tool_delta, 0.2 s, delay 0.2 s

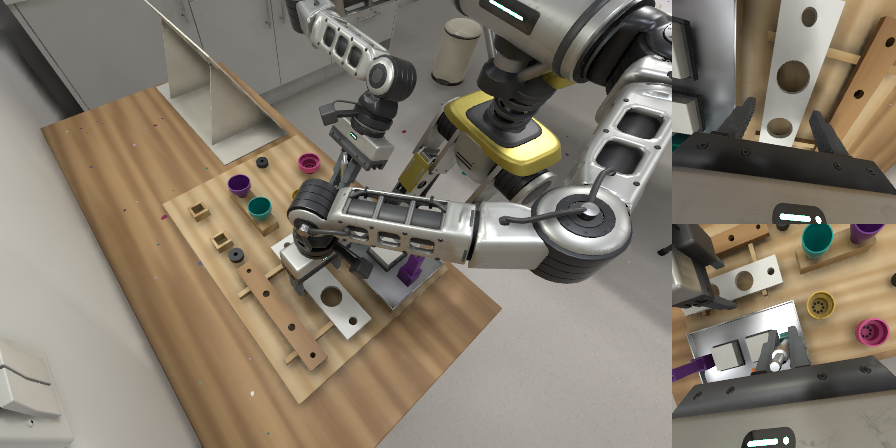R 20 474 416, -36 90 -26, -58 0 81, 14. L -18 551 257, 0 100 0, -77 0 -64, 76. Base. Camera 1398, 2 83 56, 100 -3 0

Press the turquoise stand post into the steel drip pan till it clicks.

R496500509501498500486 L500502502500500500500 B500500500
